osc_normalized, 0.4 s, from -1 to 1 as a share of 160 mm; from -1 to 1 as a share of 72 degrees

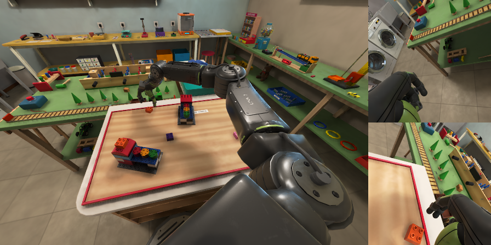R 666 -214 75, 0 0 -100, 90 44 0, 74, tips 15 3 124, 24 92 125, 7 92 125, -10 40 66, -22 39 59. L 548 375 130, -4 -1 -100, -99 -16 4, 33, tips 15 -14 110, 15 -80 111, 6 -44 74, -10 -41 66, -22 -40 59. Base. Head -36 45. Camera 89 -47 485, 57 -41 -71, -58 -81 0

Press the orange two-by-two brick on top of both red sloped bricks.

[0.011, 0.029, -0.084, 0.000, 0.001, 0.060, -0.55, 0.000, 0.000, 0.000, 0.000, 0.000, 0.000, 0.000, 0.000, 0.000, 0.000, 0.000, 0.000, 0.000, 0.000, 0.000, 0.000, 0.000, 0.000, 0.000, 0.000, 0.000, 0.30, 0.000, 0.000, 0.000, 0.000, 0.000, 0.000, 0.000, 0.000, 0.000, 0.000, 0.000, 0.000, 0.000, 0.000, 0.000, 0.000, 0.000, 0.000, 0.000, 0.000]
